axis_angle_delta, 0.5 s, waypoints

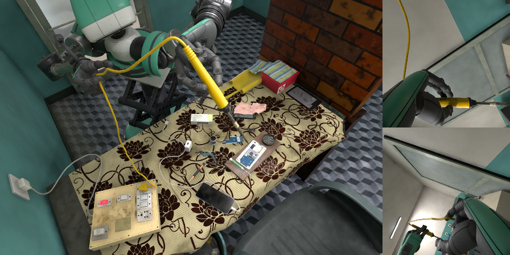R 496 329 557, -16 91 39, 99 17 1, 26, tips 15 19 124, 15 75 126, 7 44 74, -10 40 66, -21 39 59. L 511 629 631, 66 74 -11, -75 66 1, 13, tips 11 -32 123, 24 -58 125, 6 -63 126, -10 -43 56, -22 -42 50. Camera 799 755 937, -50 -30 -81, -44 90 -7

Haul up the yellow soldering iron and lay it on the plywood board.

right position: -0.3 -5.4 -2.3; rotation: 0.88 -0.29 0.37 0.2; gripper: 2.5; thumb: 0.0 0.0 0.0; index: 0.0 -0.3 -0.1; middle: 0.0 0.0 -0.1; ring: 0.0 0.0 0.0; little: 0.0 0.0 0.0
left position: -1.4 5.6 -5.3; rotation: -0.58 0.36 0.73 16.2; gripper: 0.0; thumb: 1.1 -1.8 -0.5; index: -0.2 0.7 -0.2; middle: -0.1 1.4 -0.6; ring: 0.0 0.0 0.0; little: 0.1 0.1 0.0
